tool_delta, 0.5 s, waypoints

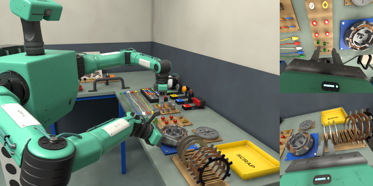R 135 470 755, 83 50 24, 27 0 -96, 12. L 118 440 1097, 0 100 0, 1 0 -100, 40. Base. Camera 585, 0 33 95, 100 0 0

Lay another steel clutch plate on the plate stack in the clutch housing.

R500499531500500500500 B500500500
